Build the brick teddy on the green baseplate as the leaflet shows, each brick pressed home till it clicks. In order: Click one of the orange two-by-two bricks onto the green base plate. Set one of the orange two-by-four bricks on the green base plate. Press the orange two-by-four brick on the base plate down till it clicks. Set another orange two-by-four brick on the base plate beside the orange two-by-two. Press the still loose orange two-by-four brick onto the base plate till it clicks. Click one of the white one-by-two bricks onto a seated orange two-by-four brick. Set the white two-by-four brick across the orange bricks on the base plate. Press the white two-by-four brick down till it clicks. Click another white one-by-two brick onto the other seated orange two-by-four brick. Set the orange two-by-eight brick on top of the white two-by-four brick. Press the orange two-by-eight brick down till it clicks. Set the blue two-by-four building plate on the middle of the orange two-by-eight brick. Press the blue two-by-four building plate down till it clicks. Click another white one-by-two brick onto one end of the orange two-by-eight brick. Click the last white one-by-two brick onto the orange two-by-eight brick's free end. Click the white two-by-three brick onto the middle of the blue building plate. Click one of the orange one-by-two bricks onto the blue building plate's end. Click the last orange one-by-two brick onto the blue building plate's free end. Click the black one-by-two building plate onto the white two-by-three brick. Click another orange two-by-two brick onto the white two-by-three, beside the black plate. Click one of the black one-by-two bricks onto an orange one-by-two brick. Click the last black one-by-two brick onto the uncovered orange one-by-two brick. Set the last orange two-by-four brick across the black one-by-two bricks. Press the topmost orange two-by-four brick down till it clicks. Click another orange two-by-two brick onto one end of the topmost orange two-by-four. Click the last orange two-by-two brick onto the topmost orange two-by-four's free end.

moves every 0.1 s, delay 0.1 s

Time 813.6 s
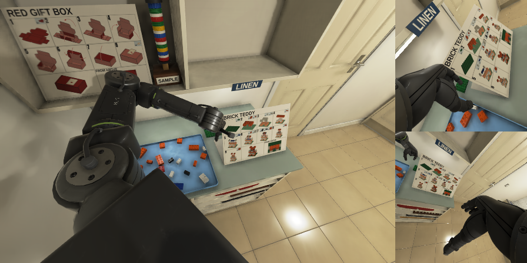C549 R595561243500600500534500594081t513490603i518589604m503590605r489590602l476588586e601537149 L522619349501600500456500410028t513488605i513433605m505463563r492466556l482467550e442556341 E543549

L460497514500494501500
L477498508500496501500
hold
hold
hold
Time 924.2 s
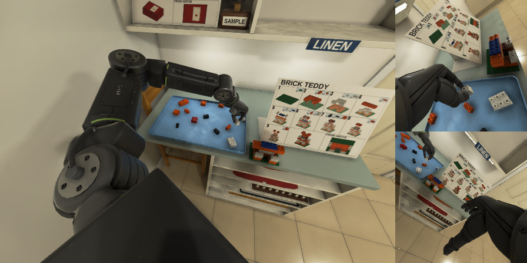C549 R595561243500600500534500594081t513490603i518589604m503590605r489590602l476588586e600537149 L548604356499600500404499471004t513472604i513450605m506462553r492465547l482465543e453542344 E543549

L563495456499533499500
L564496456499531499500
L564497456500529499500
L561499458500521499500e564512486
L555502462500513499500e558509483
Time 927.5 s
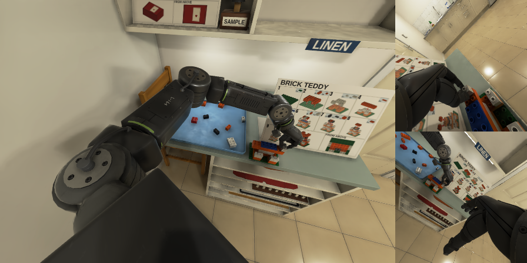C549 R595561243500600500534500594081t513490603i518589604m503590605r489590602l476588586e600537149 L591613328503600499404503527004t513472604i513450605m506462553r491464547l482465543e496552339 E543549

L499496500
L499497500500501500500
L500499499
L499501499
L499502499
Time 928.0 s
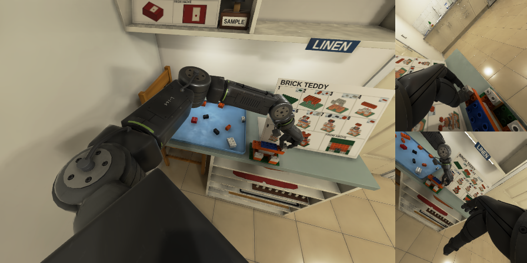C549 R595561243500600500534500594081t513490603i518589604m503590605r489590602l476588586e600537149 L591613327503600499404503528004t513472604i513450605m506462553r491464547l482465543e496552339 E543549

L499503500
L499504500
L499506500
L499507500
hold
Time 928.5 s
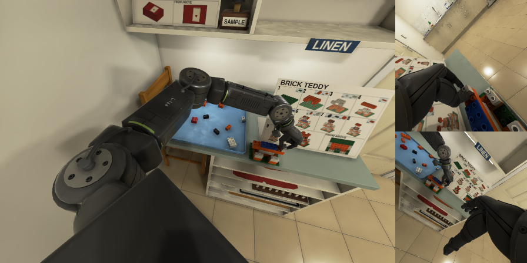C549 R595561243500600500534500594081t513490603i518589604m503590605r489590602l476588586e601537149 L591614328503600499404503528004t513472604i513451605m506462553r491464547l482465543e496553339 E543549

hold
Lt503477491i504522490
L499502500t501492498i501508498
L499499500t500501500i500499500
L499498499t500501500
L499498499t500501500i500499500
L499494499t500502500i500498500
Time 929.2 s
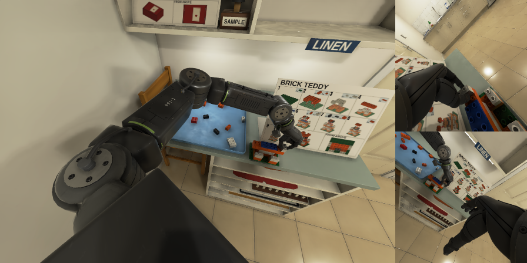C549 R595561243500600500534500594081t513490603i518589604m503590605r489590602l476588586e600537149 L591614328502600499404503528007t513475604i513449605m506462553r491464547l482465543e496553338 E543549

L498488500t500505500i499494500m500500501r500501501l500500501
L499478500t500511500i500489500m500499503
L499471500t500512500i500488500m500501506r500500504l500501503
L499476500i500491500m499501506r500501503l501502505
Lt500504500m499501505r500501506
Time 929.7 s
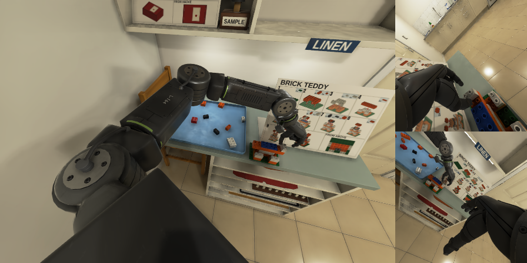C549 R595561243500600500534500594081t513490603i518589604m503590605r489590602l476588586e600537149 L591607327503600499404503528024t513486604i513436605m506463558r491465549l481466545e495550339 E543549

L498495500m500500503l500500503
Lm500500502r500500504l500500501
Ll500500501
hold
R499497499 L499497499l501500501
R499491500e500490500 L499491499e501491499
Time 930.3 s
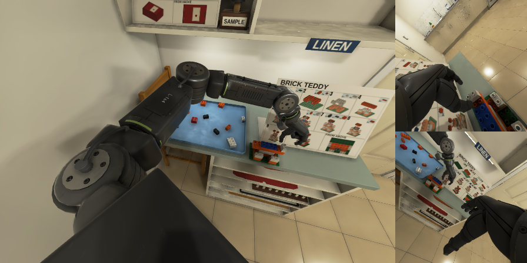C549 R595561243500600500534500594081t513490603i518589604m503590605r489590602l476588586e600537149 L591605327503600499404503528028t513489604i513434605m505463562r491466555l482467549e495549339 E543549

R499482500e500481500 L499482499e501482500
R498473500e499471500 L499473500e501474500
R498467499e498467500 L498468500e500472500
R498469499e499468500 L498469500e500474500
R499470500e499470500 L498470500e500474500
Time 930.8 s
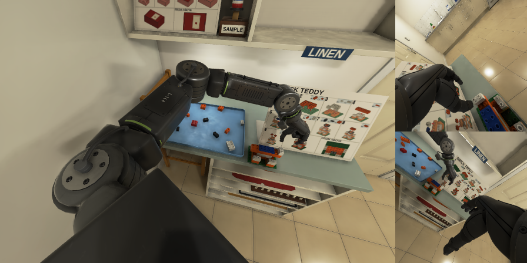C549 R595559243500600500534500594081t513490603i518589604m503590605r489590602l476588586e600537149 L591603327503600499404503528028t513489604i513434605m505463562r491466556l482467550e495549339 E543549

R498475500e500474501 L499475500e501476500
R499481500e501479501 L499481500e502479499
Re502487500 Le502487499
hold
hold
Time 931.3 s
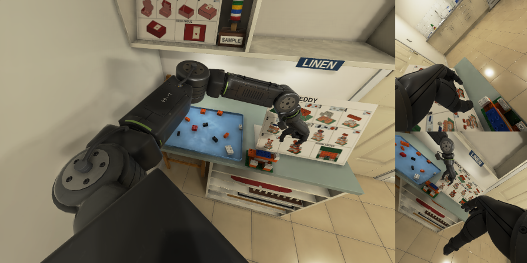C549 R595561243500600500534500594081t513490603i518589604m503590605r489590602l476588586e600537149 L591605327502600499404503528028t513489604i513434605m505463562r491466556l482467550e495549339 E543549

R498499500
hold
hold
hold
B501504495
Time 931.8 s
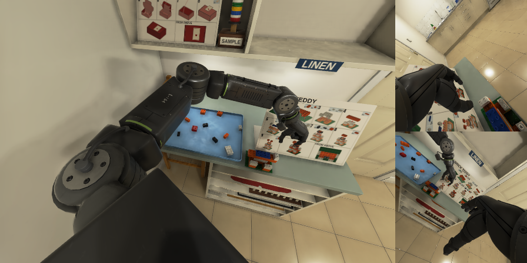C549 R595561243500600500534500594081t513490603i518589604m503590605r489590602l476588586e600537149 L591605327503600499404503528028t513489604i513434605m505463562r491466556l482467550e495549339 E543549

B503512483
B506524468
B509535453
B512544441
B514550431
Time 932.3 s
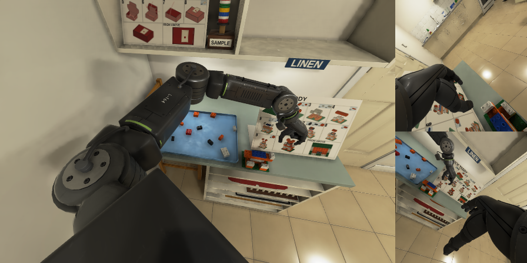C549 R594561244500600500534500594081t513490603i518589604m503590605r489590602l476588586e602536151 L591605328502600499404503528028t513489604i513434605m505463562r491466556l482467550e493549338 E543549

B516554426
B516556424
L500499499 B516555426
B514551430
B513544439
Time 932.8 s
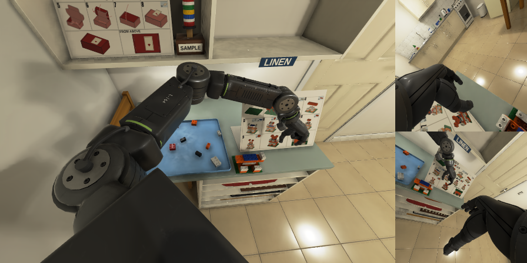C549 R595561243500600500534500594081t513490603i518589604m503590605r489590602l476588586e604537150 L591605327503600499404503528028t513489604i513434605m505463562r491466556l482467550e494549336 E543549

B510536451
B507526465
B503514480
hold
hold
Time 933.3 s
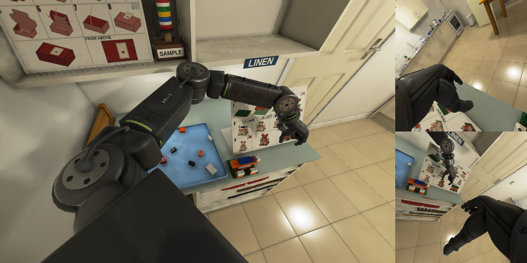C549 R595561243500600500534500594081t513490603i518589604m503590605r489590602l476588586e601537148 L591605327503600499404503528028t513489604i513434605m505463562r491466556l482467550e496549338 E543549

hold
hold
R498499501
hold
hold
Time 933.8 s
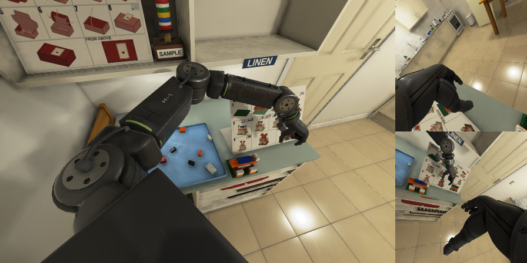C549 R595561243500600500534500594081t513490603i518589604m503590605r489590602l476588586e600537149 L591605327503600499404503528028t513489604i513434605m505463562r491466556l482467550e495549339 E543549

hold
L497499499
L486497501
L472495502500501500500
L454497503500505500500
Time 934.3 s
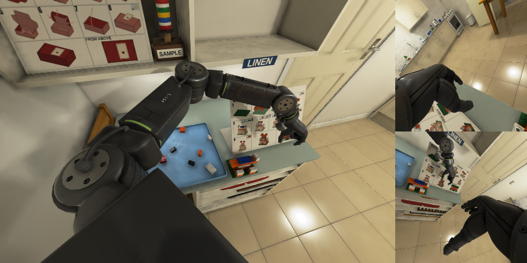C549 R595561243500600500534500594081t513490603i518589604m503590605r489590602l476588586e600537149 L589605328503600499404503528028t513489604i513434605m505463562r491466556l482467550e494549339 E543549

L441502504500510500500
L434510504500514501500
L432519504500517501500
L434527504500519501500
L436533504500520501500
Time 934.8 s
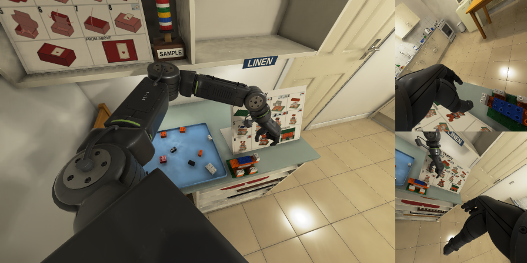C549 R595561243500600500534500594081t513490603i518589604m503590605r489590602l476588586e600537149 L565608329502600500410502543028t513489604i513434605m505463562r491466556l482467550e474551345 E543549

L438536504500521501500
L439538504500522501500
L439538506500522502500
L441536511500522502500
L448529526500521501500
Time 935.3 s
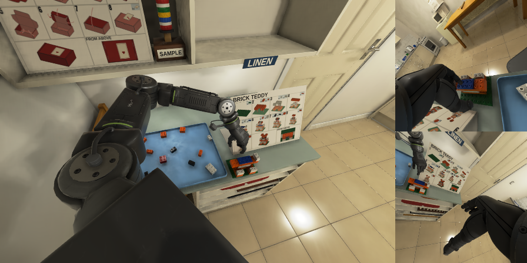C549 R595561243500600500534500594081t513490603i518589604m503590605r489590602l476588586e600537149 L540623331501600500426501568028t513489604i513434605m505463562r491466556l482467550e454560344 E543549

L457522542500521501500
L465514555500520501500
L470510562500519501500
L474507564501517501500
L476507562501514501500
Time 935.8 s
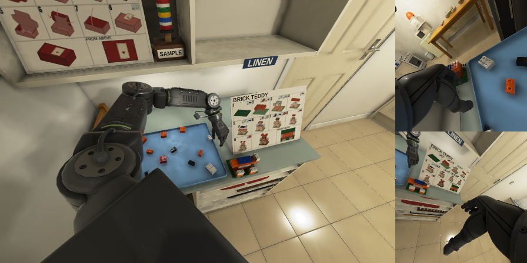C549 R595561243500600500534500594081t513490603i518589604m503590605r489590602l476588586e601537149 L523631351500600499449501586028t513489604i513434605m505463562r491466556l482467550e450565343 E543549

L481509548501509500500
L487512533
L493510517
L497506507
hold
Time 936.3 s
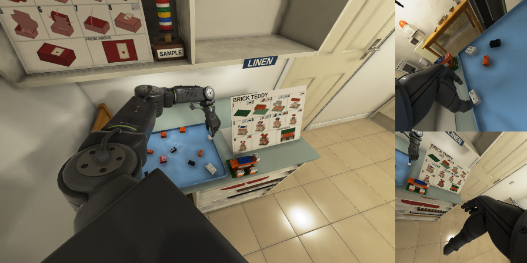C549 R595561243500600500534500594081t513490603i518589604m503590605r489590602l476588586e600537149 L517636367501600500458501591028t513489604i513434605m505463562r491466556l482467550e458568343 E543549

hold
hold
L499505500
L499516500
L499525500
L500529499
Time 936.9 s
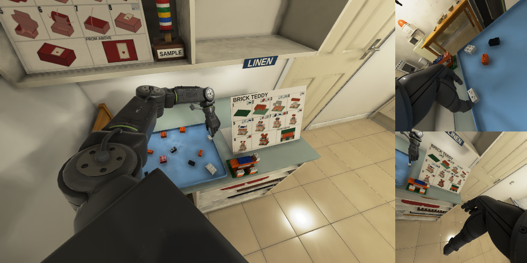C549 R595561243500600500534500594081t513490603i518589604m503590605r489590602l476588586e601537149 L517638368500600500458500591028t513489604i513434605m505463562r491466556l482467550e459569343 E543549

L500524499
L499514499
hold
L499501499
hold
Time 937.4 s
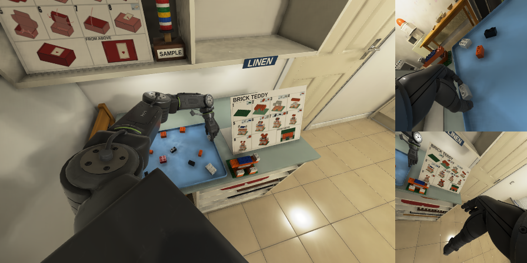C549 R595561243500600500534500594081t513490603i518589604m503590605r489590602l476588586e600537149 L517646368500600500458500591028t513489604i513434605m505463562r491466556l482467550e462574342 E543549

hold
Lt500497500i500503500
Lt500495500i500505500
L499500499i500505500
Lt500496500i500505500
L499501500t500496500i500505500
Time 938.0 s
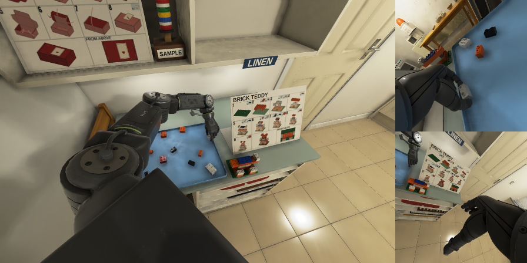C549 R595561243500600500534500594081t513490603i518589604m503590605r489590602l476588586e600537149 L517647368500600500458500591021t513484604i513438605m505463562r491466556l482467550e463574342 E543549

L500500500t499496500i499505500
L500497499t499500500i500501500
L500485499500501500500t500489498i501512497m500500499r500500499
L500474495500502500500t502477493i504523492m500500497r500500497l500500498
L505470479500503500500t503468488i505530486
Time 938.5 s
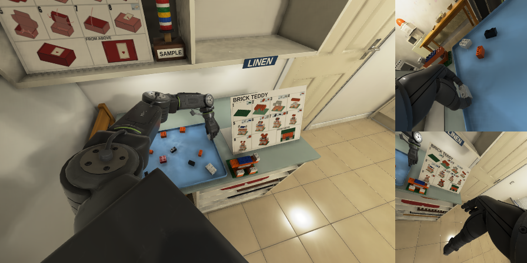C549 R595561243500600500534500594081t513490603i518589604m503590605r489590602l476588586e600537149 L517645367500600500458500591017t513482604i513442605m505463561r491466555l482467549e462573342 E543549

L510474460500505500500m500500497l501500498
L515480445500506500500t503469488i504531486m500500497r500500498l501500498
L517485438499508500500r500500498
L518487436499508500500m500500497r500500498l500500498
L519486437499508500500
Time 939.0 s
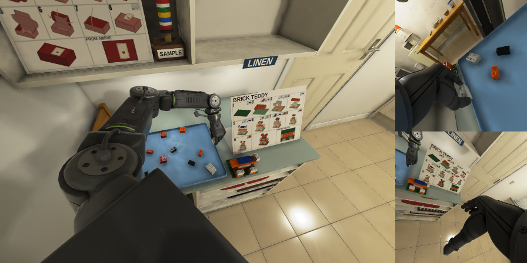C549 R595561243500600500534500594081t513490603i518589604m503590605r489590602l476588586e601537149 L522635350500600501466499594015t512480604i513443605m505463557r491466551l482467546e454569343 E543549

L522476444499508500500m500500498r500500498l500500498
L527467452499508500500
L533465457499508500500m500499498r500499498l500499498
L536471461499507500500
L530488469
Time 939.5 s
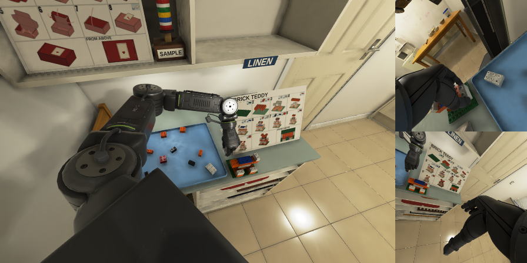C549 R595561243500600500534500594081t513490603i518589604m503590605r489590602l476588586e601537149 L533625328500600501477499597016t512480604i513443605m505463553r492466549l482466543e458567343 E543549

L520503480r500499499l500499499
L509509490500501499500
hold
hold
L499500499
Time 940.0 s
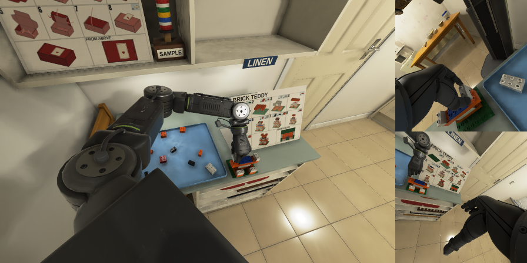C549 R595561243500600500534500594081t513490603i518589604m503590605r489590602l476588586e600537149 L540625322500600500480500598016t512480604i513443605m505462553r492464548l482465542e466568343 E543549

hold
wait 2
L499506498500497500500e499499500
L499511498500495500500e499496501
L499515498500495500500e500499500
L499514499e501501500
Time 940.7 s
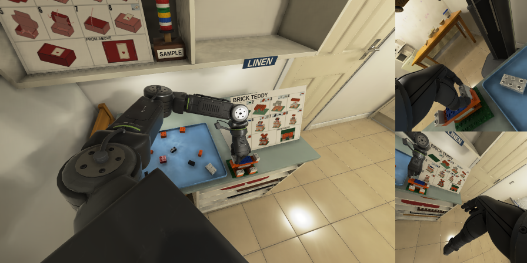C549 R595561243500600500534500594081t513490603i518589604m503590605r489590602l476588586e600537149 L540627321500600500477500597016t512480604i513443605m505462553r492464548l482465542e466568343 E543549

L499512499
L498509499
L499505499
hold
hold
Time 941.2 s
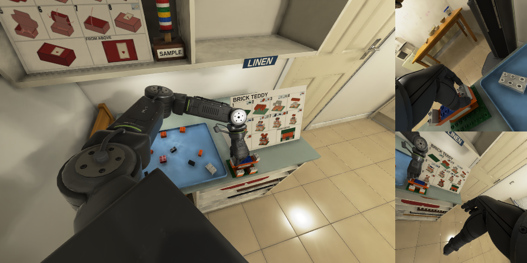C549 R595561243500600500534500594081t513490603i518589604m503590605r489590602l476588586e600537149 L540631321500600500475500597016t512480604i513443605m505462553r492464548l482465542e466569343 E543549

hold
L500499500
L500497500500499500500
L500498500
L500500500
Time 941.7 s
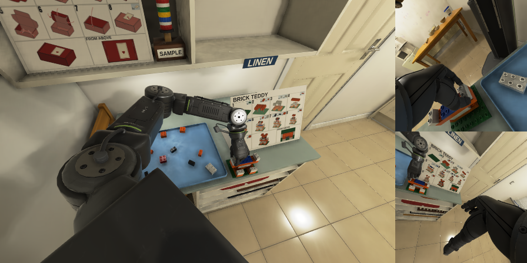C549 R595561243500600500534500594081t513490603i518589604m503590605r489590602l476588586e600537149 L540631321500600500475500597016t512480604i513443605m505462553r492464548l482465542e466569343 E543549

L500502500
L500503500
L500503500
L499504500
L499506500
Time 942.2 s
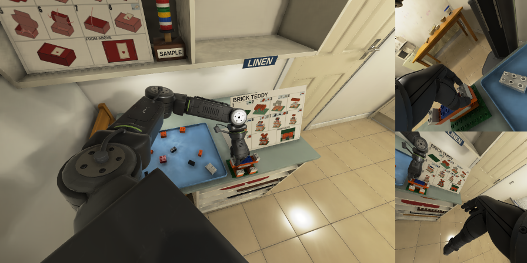C549 R595561243500600500534500594081t513490603i518589604m503590605r489590602l476588586e600537149 L541631321500600500475500597016t512480604i513443605m505462553r492464548l482465542e466569343 E543549

L499507500
hold
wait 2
L499501500t502476492i503524491r500499499
L499499500t501492498i501509498r500500499
L500498500t500501500i501500500r500501500
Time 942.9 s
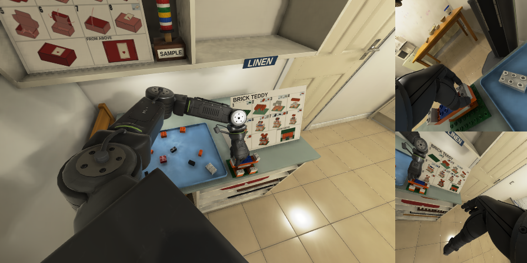C549 R595561243500600500534500594081t513490603i518589604m503590605r489590602l476588586e601537149 L541632322500600500475500597016t512481604i512443605m505462553r492464547l482465542e467570343 E543549

L500498500i501499500r500500501
L499494499t500501500i500498500
L499490499t500501500i500498500
L499488499t500506500i500495500m500500501r500501501l500500501
L499488499500499500500t501507500i500493500m500501505r500501504l500501503
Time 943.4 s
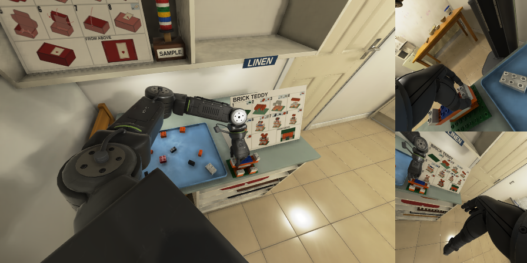C549 R595561243500600500534500594081t513490603i518589604m503590605r489590602l476588586e600537149 L541631321500600500474500597020t512483604i513440605m505462553r492464548l482465542e466569343 E543549

L499489500500494500500t501504500i500496500m500502506l501502505
L498489500500488500500i500498500m500501506l500501503
L497488500500480500500m500500504r500500502e481492501
L493487499500475500500t500499500m500499503l500500501e475488501
L489488499499470499500r500500502
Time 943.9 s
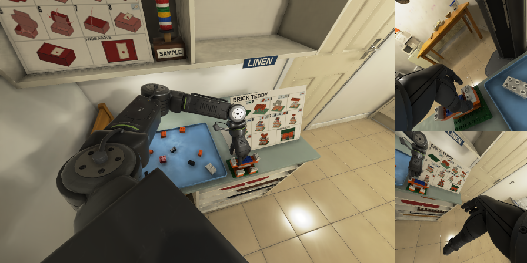C549 R595561243500600500534500594081t513490603i518589604m503590605r489590602l476588586e600537149 L540626321500600500464499593028t513489604i513434605m505464560r492465552l481467547e462567344 E543549

L484491499500468499500m500500501l500500501
L480495499499466500500r500500502l500500501
L477498500500465500500l500500501
L476501500500463500500r500501501l501501502
L475503499500462500500
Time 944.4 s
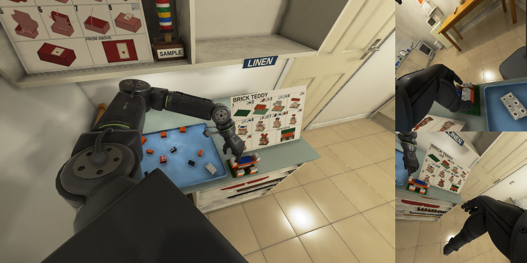C549 R595561243500600500534500594081t513490603i518589604m503590605r489590602l476588586e600537149 L534623321500600500426500567027t513488604i513434605m505463562r492465555l481467548e447562342 E543549

L476505498499462499500
L476508498499462499500
L478510499500462499500
L479511499500462500500
L481512500500462500500
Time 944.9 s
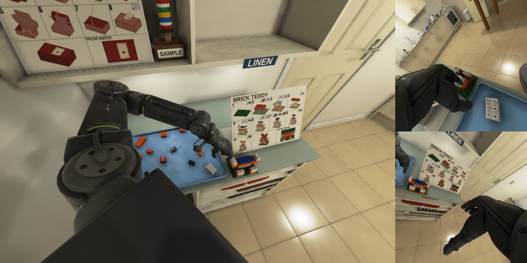C549 R595561243500600500534500594081t513490603i518589604m503590605r489590602l476588586e601537149 L524625321500600500402500518027t513488604i513434605m505463562r492466555l482468550e431561337 E543549

L482512500500463500500
L484512500500464500500
L486511500500466500500
L489510500500468500500
L491510500501471499500e508511502
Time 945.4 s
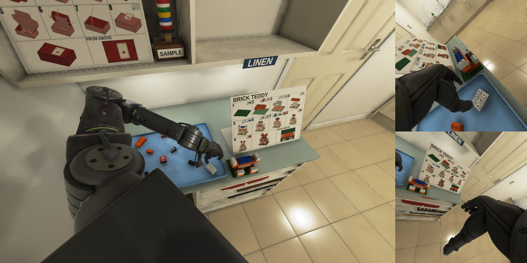C549 R595561243500600500534500594081t513490603i518589604m503590605r489590602l476588586e601537149 L517631321500600500406499466027t513488604i513434605m505463562r492466555l482468550e426564334 E543549

L495509500501476499500
L497509499501483500500
L499508499500490500500
L499507499
hold
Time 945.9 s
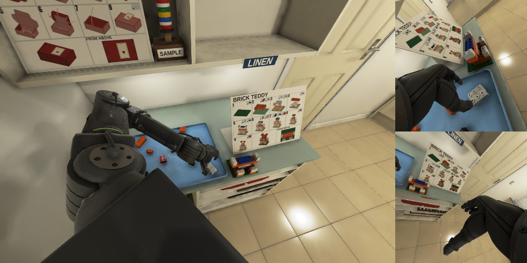C549 R595561243500600500534500594081t513490603i518589604m503590605r489590602l476588586e601537149 L515635321500600500422500438027t513488604i513434605m505463562r492466555l482468550e429569334 E543549

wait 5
L500500499
hold
hold
L500499499
hold
hold
hold
L499506500
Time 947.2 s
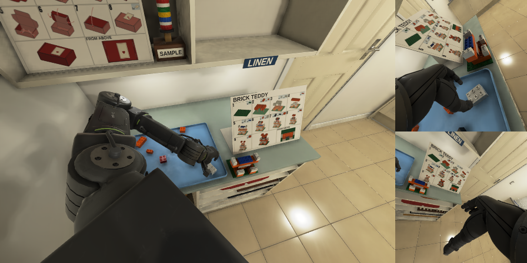C549 R595561243500600500534500594081t513490603i518589604m503590605r489590602l476588586e601537149 L515636321500600500423500437027t513488604i513434605m505463562r492466555l482468550e430569335 E543549

L499516500
L499525500
L499529499
L499524499
L499515499
